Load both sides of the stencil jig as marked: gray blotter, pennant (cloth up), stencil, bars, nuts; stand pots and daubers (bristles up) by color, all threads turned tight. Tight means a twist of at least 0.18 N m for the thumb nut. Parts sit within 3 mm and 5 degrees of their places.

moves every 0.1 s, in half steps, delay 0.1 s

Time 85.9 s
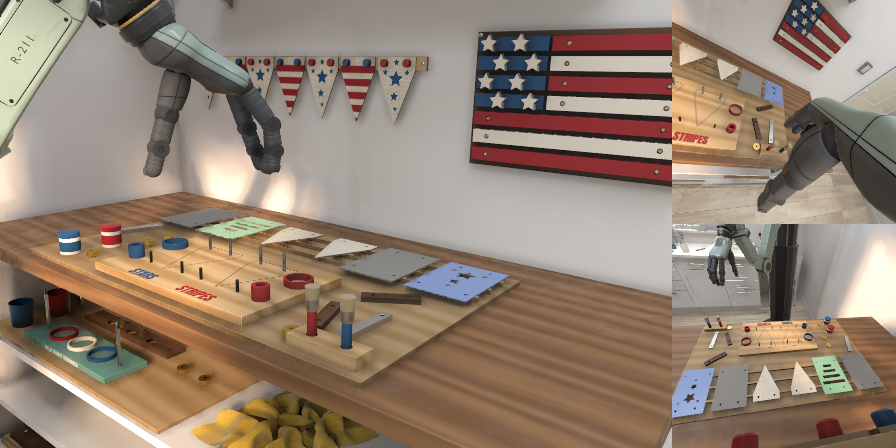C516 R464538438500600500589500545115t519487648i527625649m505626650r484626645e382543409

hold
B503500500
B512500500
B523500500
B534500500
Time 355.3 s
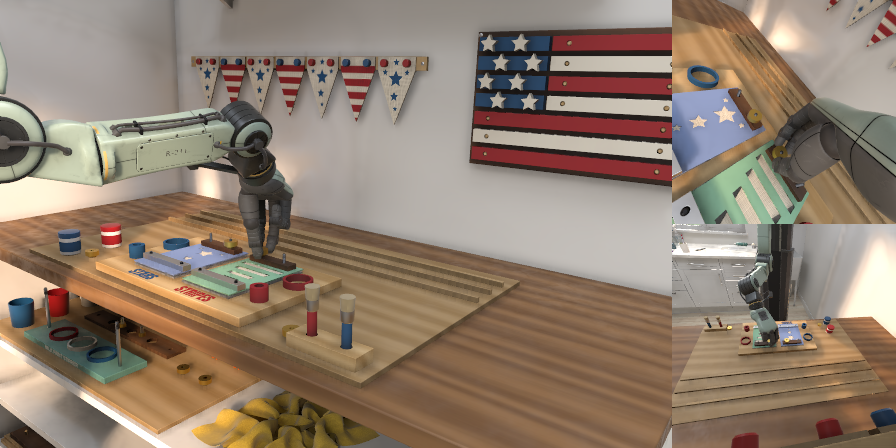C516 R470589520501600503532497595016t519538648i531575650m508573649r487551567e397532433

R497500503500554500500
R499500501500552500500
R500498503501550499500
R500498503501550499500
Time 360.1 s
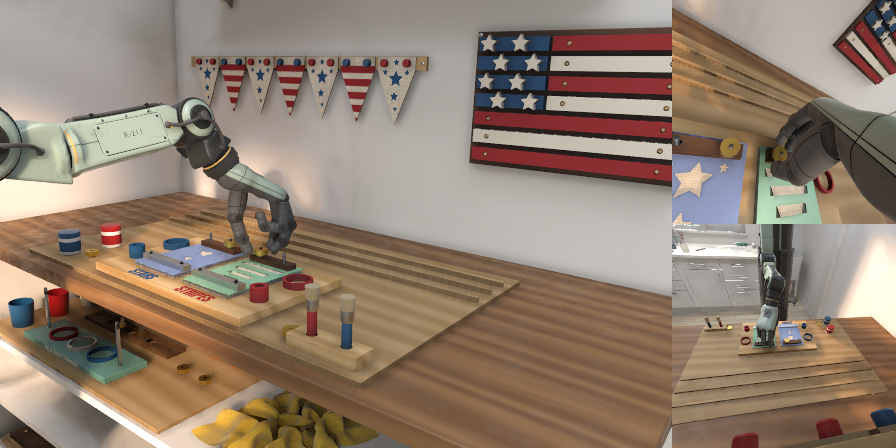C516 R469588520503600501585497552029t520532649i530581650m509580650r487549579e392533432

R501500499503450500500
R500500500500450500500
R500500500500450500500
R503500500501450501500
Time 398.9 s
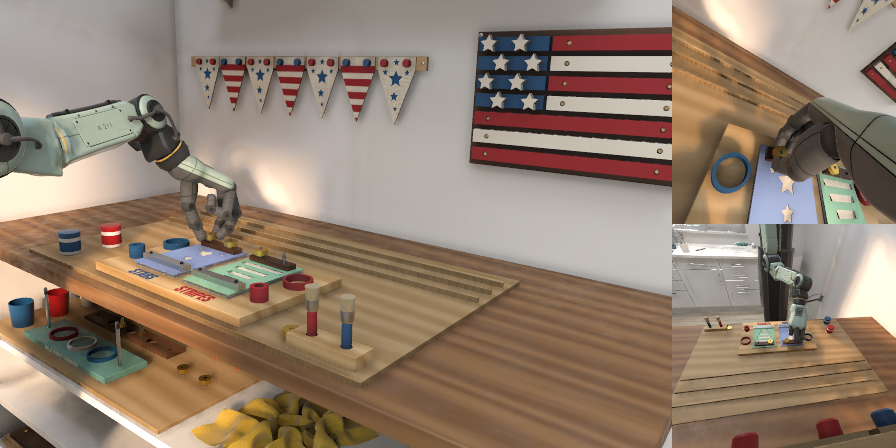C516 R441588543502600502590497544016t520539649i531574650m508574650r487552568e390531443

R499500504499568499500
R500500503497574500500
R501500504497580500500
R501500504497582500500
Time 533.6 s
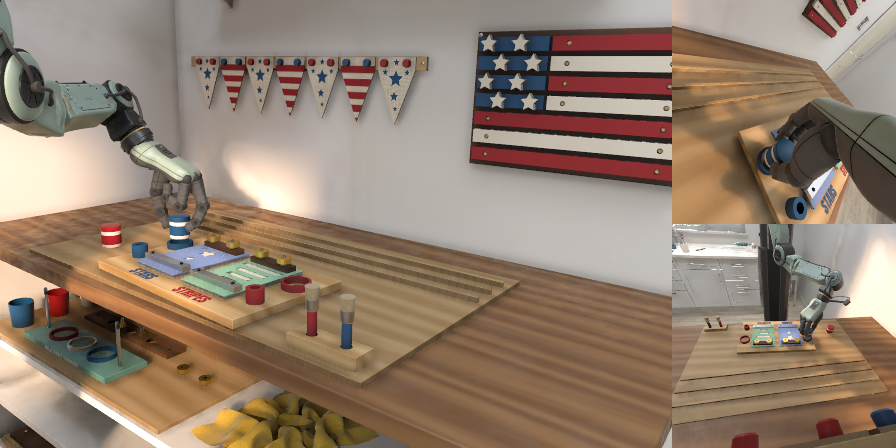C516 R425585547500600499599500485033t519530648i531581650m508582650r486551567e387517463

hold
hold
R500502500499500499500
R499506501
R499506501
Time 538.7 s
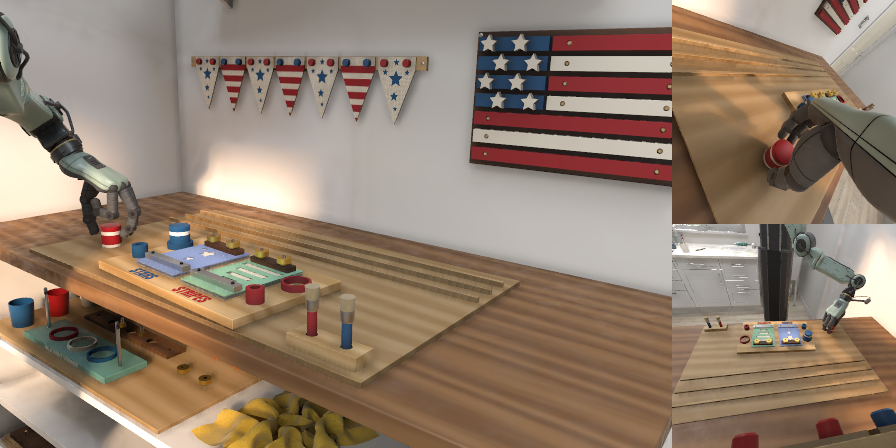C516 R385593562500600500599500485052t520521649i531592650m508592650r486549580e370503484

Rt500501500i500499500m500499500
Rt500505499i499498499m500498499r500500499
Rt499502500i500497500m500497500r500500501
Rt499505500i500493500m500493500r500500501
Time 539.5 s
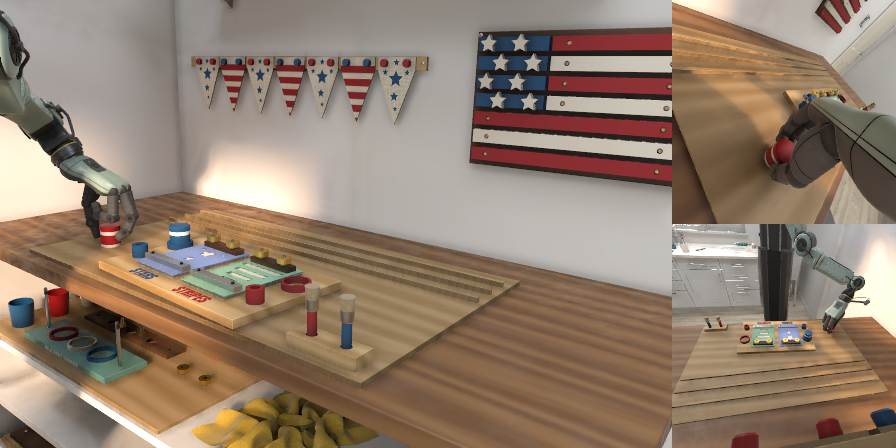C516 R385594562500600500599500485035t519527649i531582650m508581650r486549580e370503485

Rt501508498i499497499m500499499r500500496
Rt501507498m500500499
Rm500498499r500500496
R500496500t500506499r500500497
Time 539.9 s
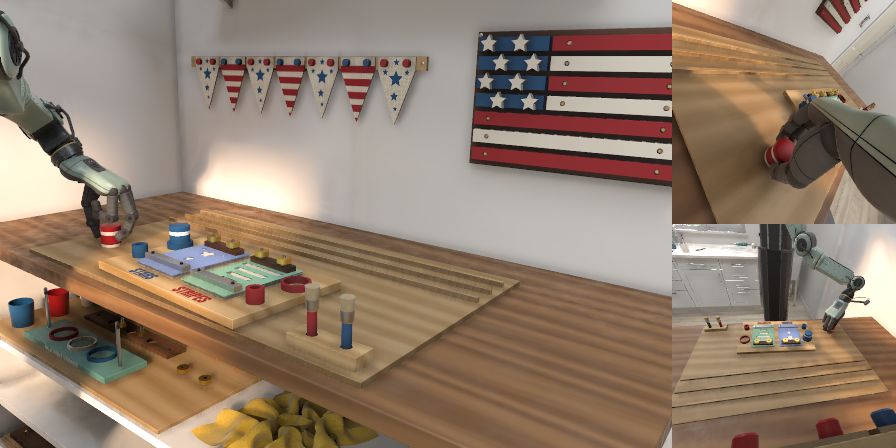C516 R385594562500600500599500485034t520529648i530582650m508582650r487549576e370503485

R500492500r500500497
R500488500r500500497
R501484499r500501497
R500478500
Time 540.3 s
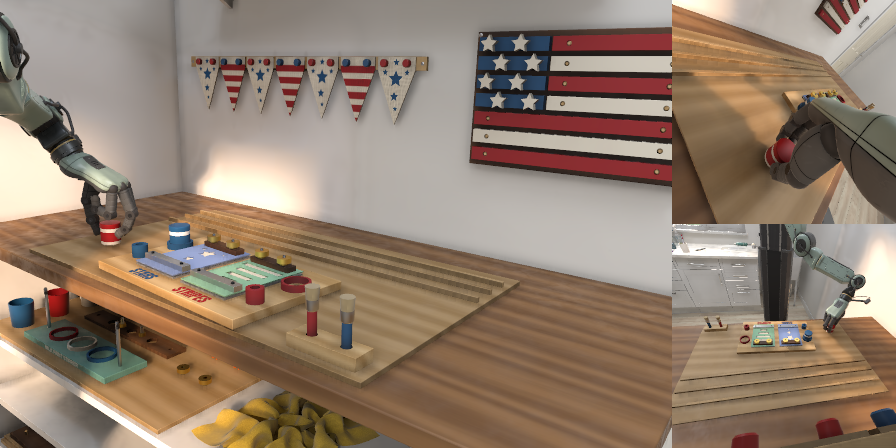C516 R385592562500600500599500485034t519529648i530582650m508582650r486549572e371504483

R500478500i500496499m500497499r500501497
R500486500t501507499r500501497
Rt501509499i500495499m499496499
Rr500501498
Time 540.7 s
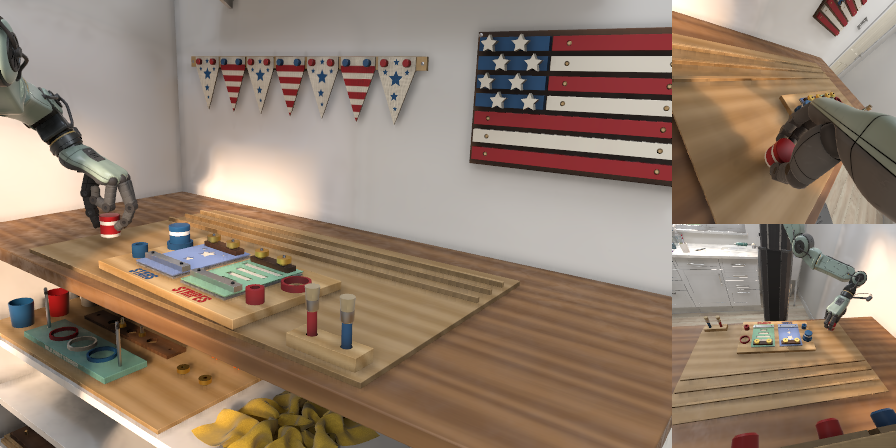C516 R385589562500600500599500485033t519529648i531581650m508582649r486550569e371505482

Rt501510498i499495499m500495499r500501499
R503494497i499494499
R518476487
R535460475
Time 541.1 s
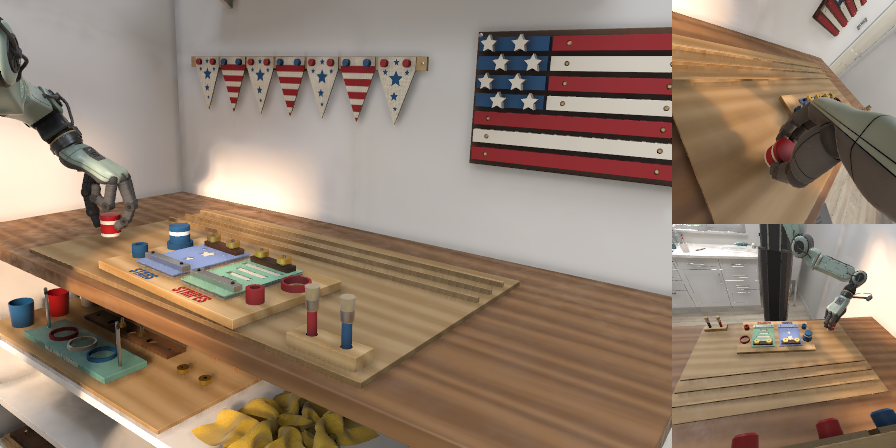C516 R386586561500600500599500485033t519530649i531581650m508581650r486551567e372507479

R547448465
R554444461
R566454455
R577472446
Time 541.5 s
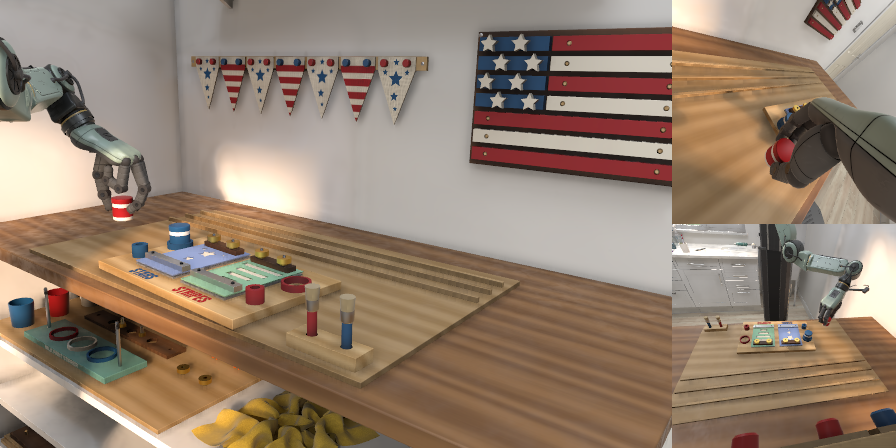C516 R398575553500600501599500485033t519529648i531581650m508581650r486551567e378515467

R585486440
R589494436
R589500436
R588502438499500499500
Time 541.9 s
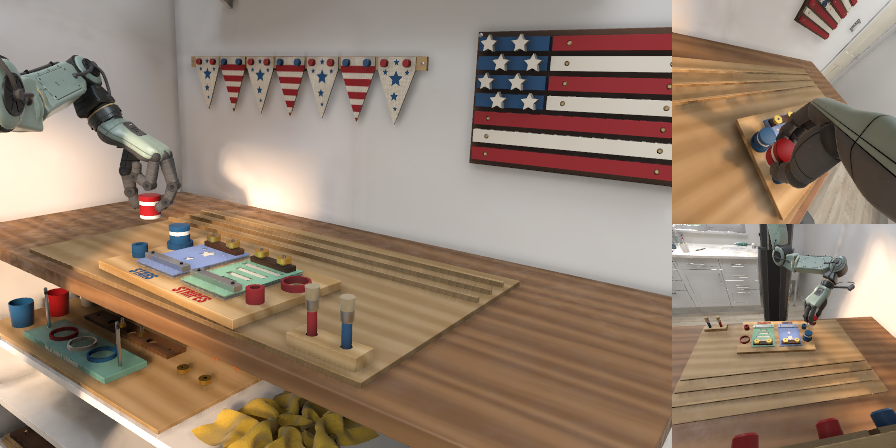C516 R417574539500600500599501485033t519530648i531581650m508581650r486551568e385521454

R587500439
R587500439
R588500438
R588500438
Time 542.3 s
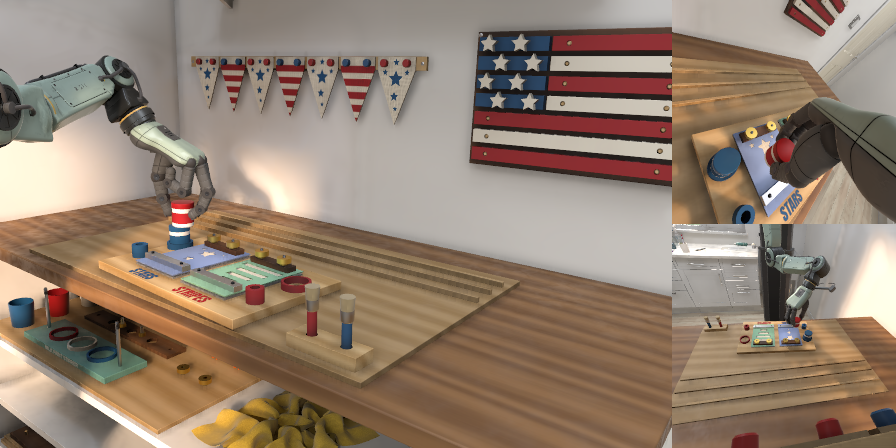C516 R437574526499600500599501485033t519530648i531581650m508581650r486551568e388523442

R587500439
R587500439
R587500439
R588502438499500499500
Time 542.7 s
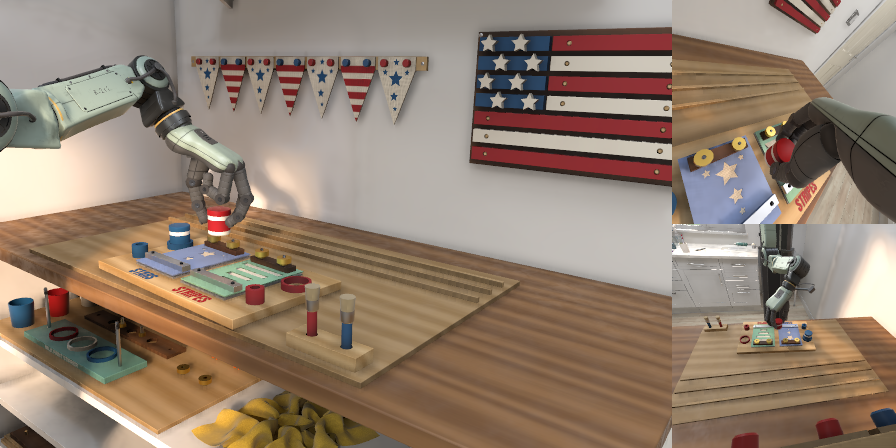C516 R456574512499600500599501485033t519530648i531581650m508581650r486551568e390525435

R589502439
R587506439
R584518442
R580536443
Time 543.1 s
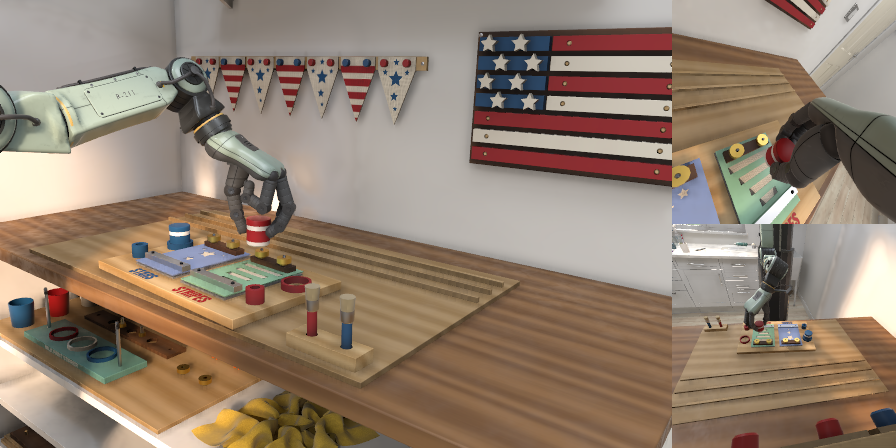C516 R475576499499600499599501485033t519530648i531581650m508581650r486551568e392525432

R568542452
R555542464
R535530478
R514516491
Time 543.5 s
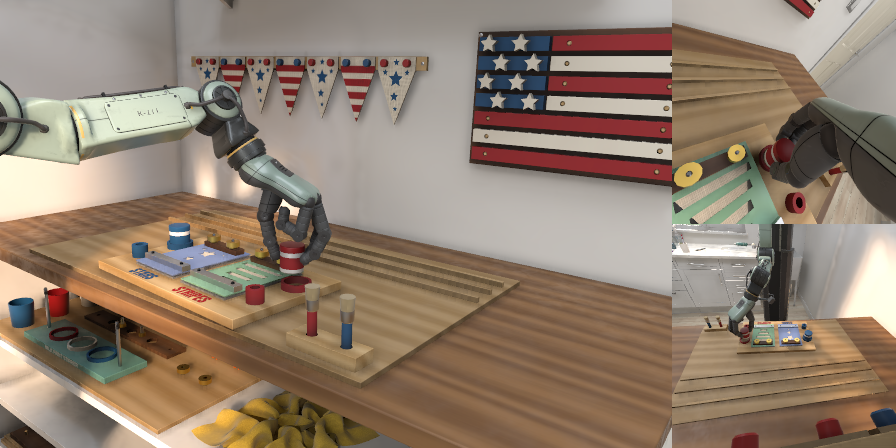C516 R488584491499600499599501485033t519530648i531581650m508581650r486551568e394525432

R503508500
R499506501t500506499i499496499m500497499
hold
hold
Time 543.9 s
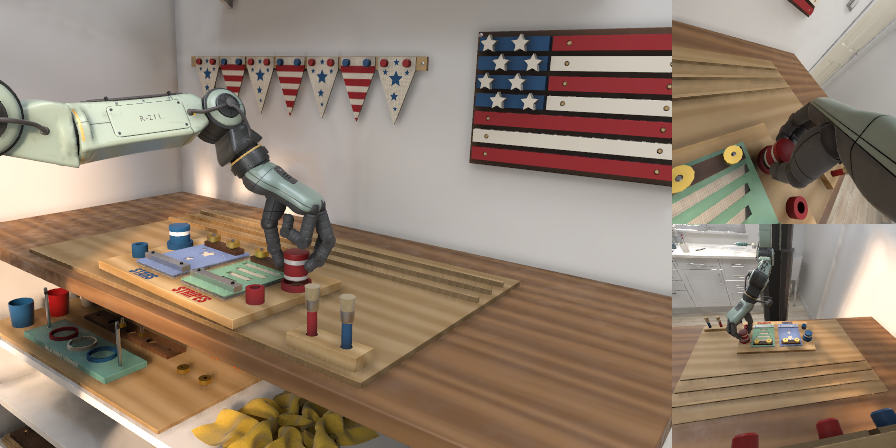C516 R488585491500600499599500485033t519529649i531581650m508581650r486551568e394525432

hold
R500500500500500497500
R499502501501500496500
R497504500
R499506499
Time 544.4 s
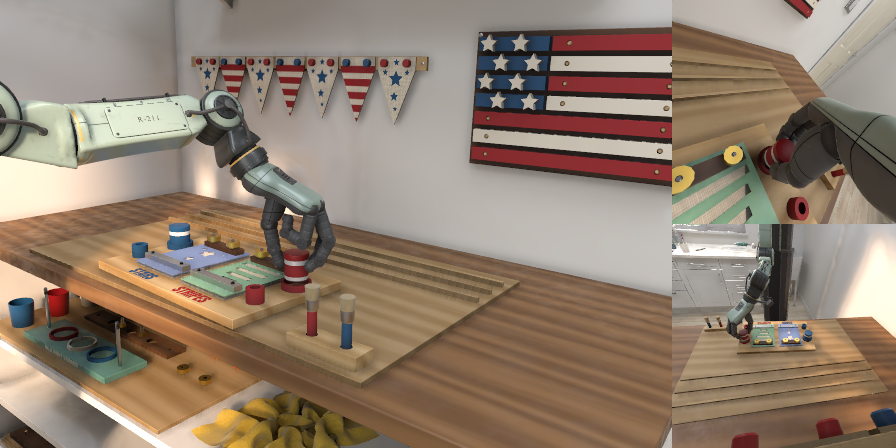C516 R488586491502600500599498485033t519529649i531581650m508581650r486551568e394525432

R501508499
R500512500
R500514500
R500512500
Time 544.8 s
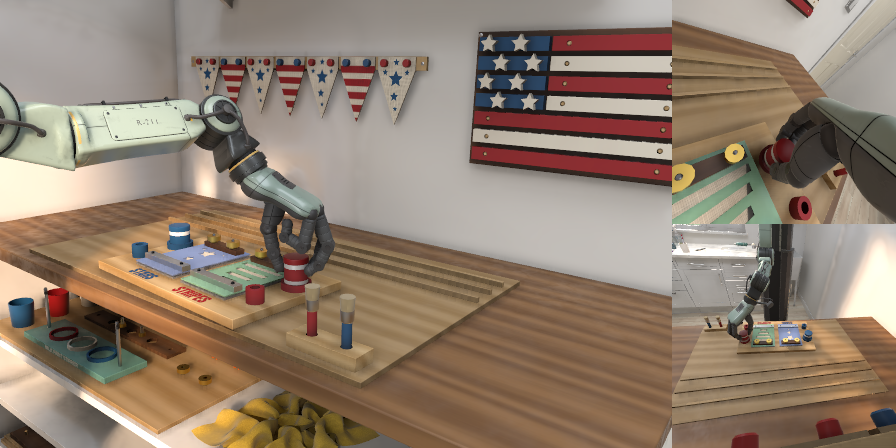C516 R488588491502600500599498485033t519529649i531581650m508581650r486551568e394525432

R500506500
R500502500
hold
hold
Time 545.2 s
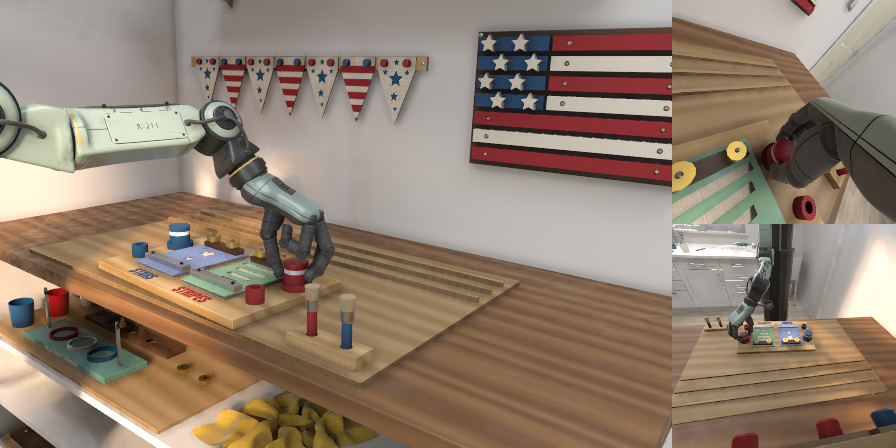C516 R488589491502600500599498485033t519529649i531581650m508581650r486551568e394525432

R500500500t500505499i500497499m500498499
Rt500502500i500499500m500499500
Rt500499500i500501500m500501500
R500500500
Rt500499500i500501500m500501500
Rt500499500i500501500m500501500
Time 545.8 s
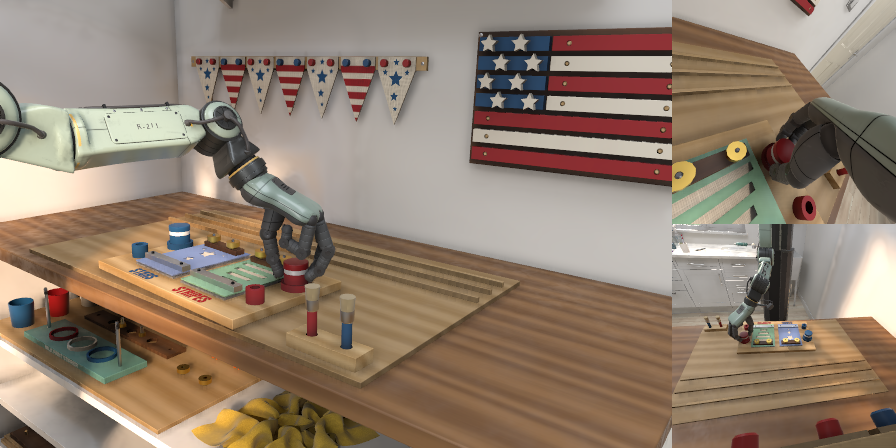C516 R488590491502600500599498485036t519527649i531583650m508583650r486551568e394525432

Rt500497500i500503500m500503500
Rt500494500i500507500m500507500r500499503
Rt501493500i500509500m500509500r500498507
Rr500497508
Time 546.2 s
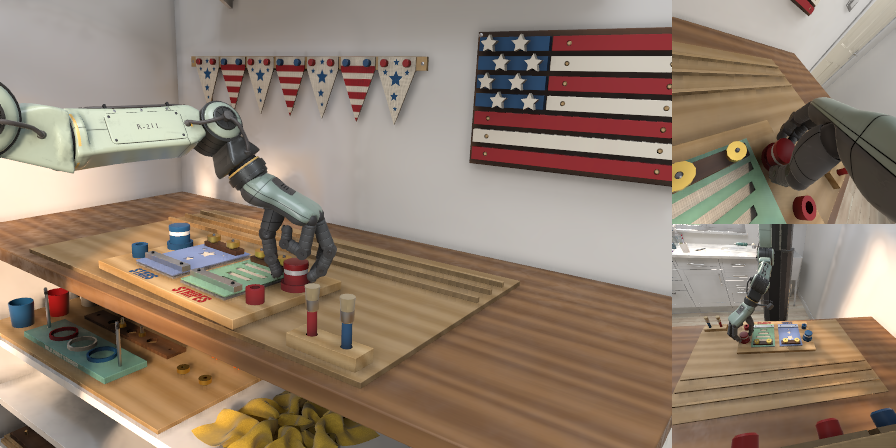C516 R488590491502600500599498485049t519522649i531590650m508590650r487550571e394525432

Rr500499507
R500488500t500507500i500495500m500495500r500499506
R500460500t500507500i500491500m500491500
R501434496i500495500m500495500
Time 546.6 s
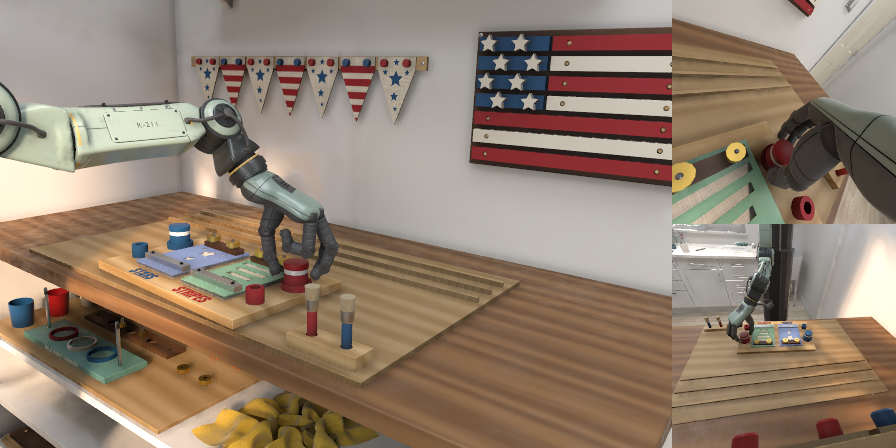C516 R488586491502600500599498485043t520525649i531587650m508587650r487548580e394525432

R505418486t500504500i500495500m500495500
R511428466t500504500i500496500m500496500
R521458437t500499500i500499500m500499500
R530484415t500504499i499497499m500498499r500501499
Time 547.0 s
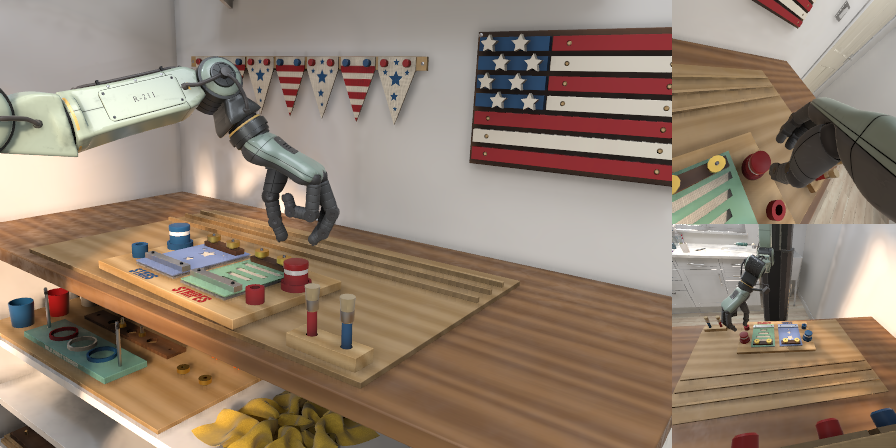C516 R490571483502600500599498485035t520529649i531582650m508582650r487548580e392525429

R532496409t500501500i500499500m500499500r500501500
R531500408i500499500
R532500409t500504500i500498500m500498500r500500498
R531500410t500501500i500501500m499500500r500499500
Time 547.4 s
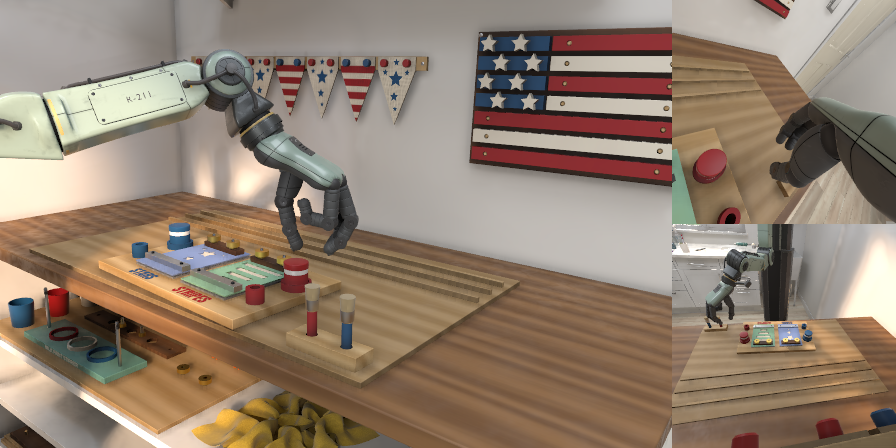C516 R498571463501600500599499485031t520531649i531581650m508581650r487549579e390525425

R531502410i500501500m500501500
R531502410500500500500m500501500r500500501
R531500410
R527506420499502501500
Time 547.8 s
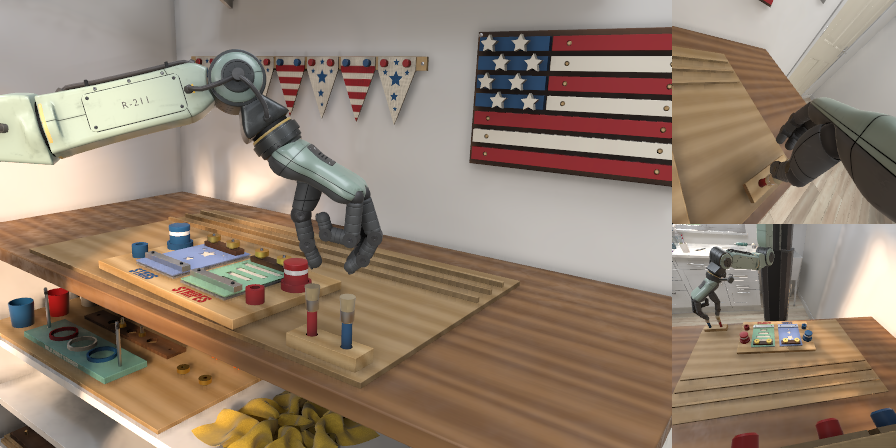C516 R505571443501600501599499486032t520531649i531582650m508582650r487548580e390525424

R519518443
R512522467
hold
hold
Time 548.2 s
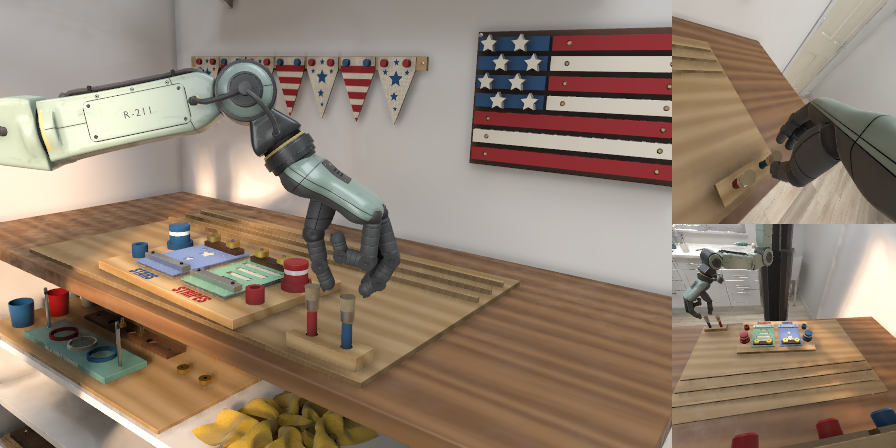C516 R508574434500600500599500485032t520531649i531582650m508582650r487548580e392525423

hold
hold
R500514500
R500526500
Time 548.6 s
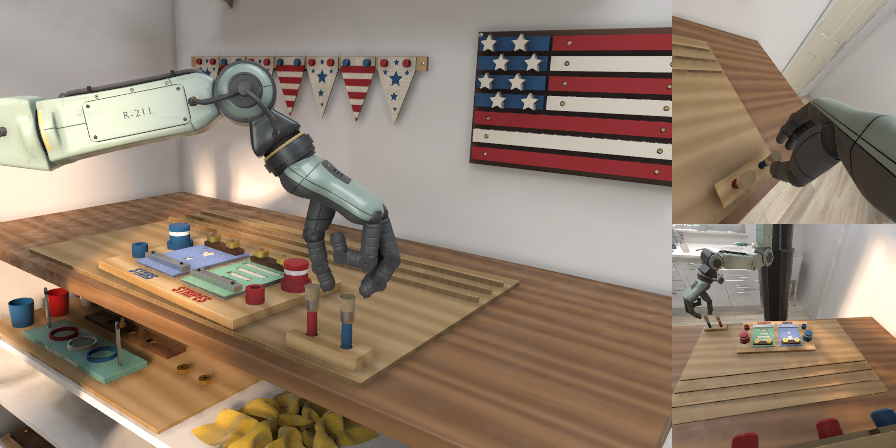C516 R508575435501600500599500485032t520531649i531582650m508582650r487548580e392525423

R500532500
R500532500
R499532499
R499526499t500502500i500499500m500498500
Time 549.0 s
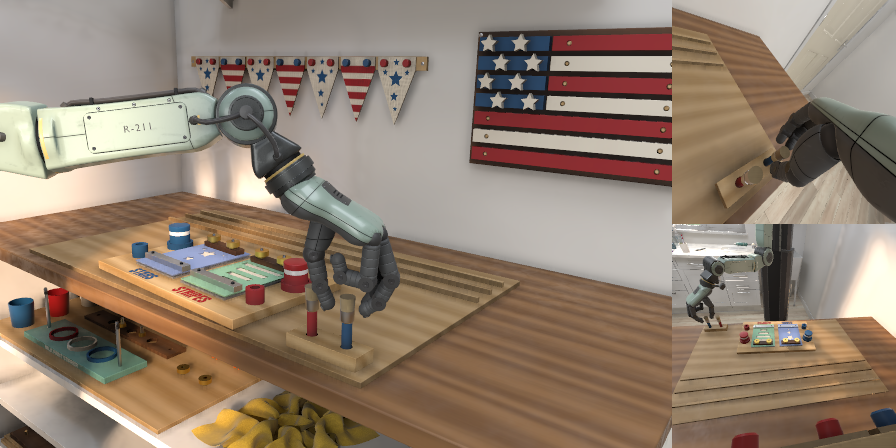C516 R508583434500600500599500485032t520531649i531582650m508582650r487548580e392525423

R501518499t500505500i500496500m500495500
Ri500496500
R500502500i500496500m500496500
Rt500502500i500499500m500499500
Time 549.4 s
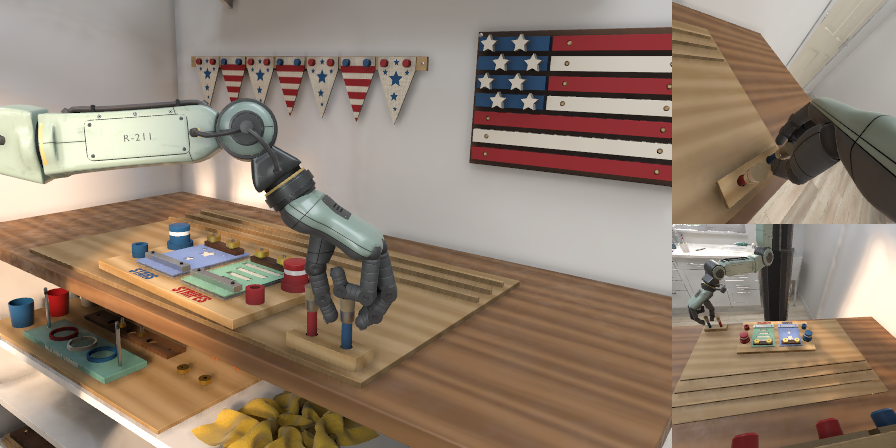C516 R508585434500600500599500485022t520536649i531577650m508576650r487548580e392525423

Rt500506498i500498499m500497499r500500497
Rt500502500i500498500m500497500r500500501
Rt499503500i500497500m500496500r500500501
Ri500497501m500496501
Rt500503500i500496500m500496500
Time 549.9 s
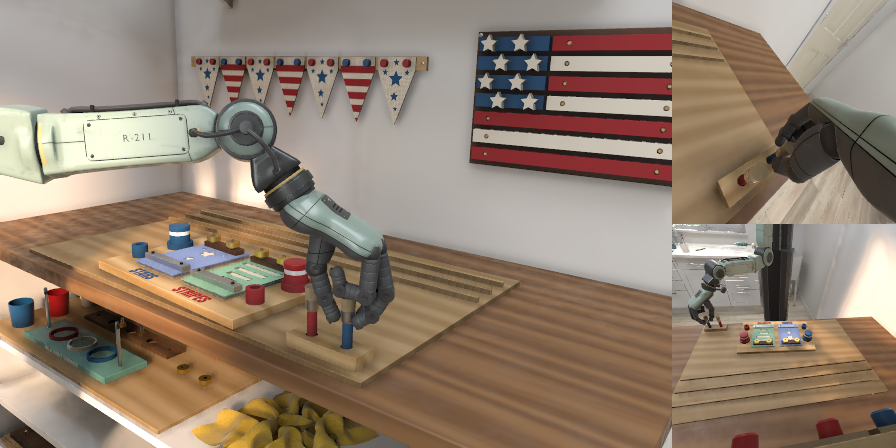C516 R508585434501600500599500485015t519539648i531575650m508573650r487548580e392525423

Rt500499500i500495500m500499500
Ri500495500
Rt500501500i499500500m500499500
Rt501506499i500500499m500497499r500500499
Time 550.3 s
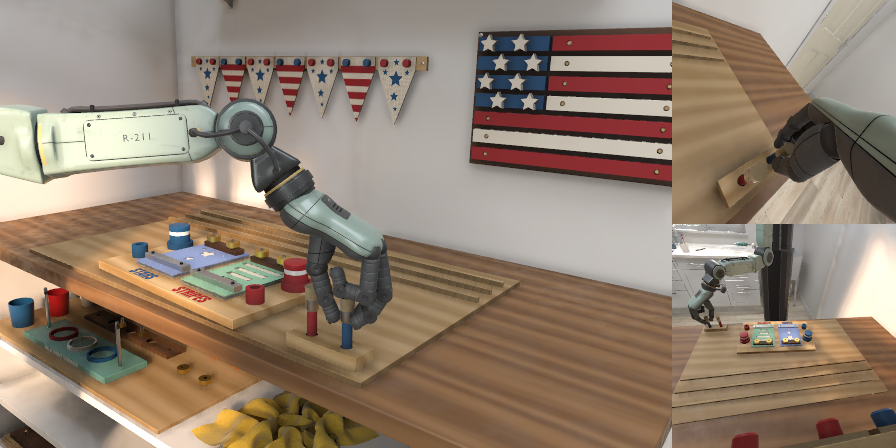C516 R508585434501600500599499485013t519538649i531570650m508571650r487548580e392525423

Rt501508498i500499499m500496498r500500496
hold
Rr500500496
R500496500t500505499i499497499r500500497
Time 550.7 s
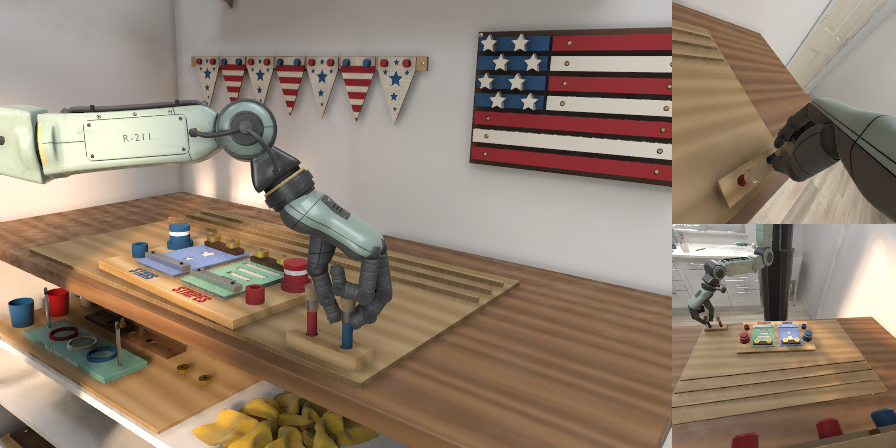C516 R508585434500600500599500485011t520541648i531571650m508570650r487548576e392525423

R500492500r500500497
R500488500r500501497
R500484500
R500480500r500501497
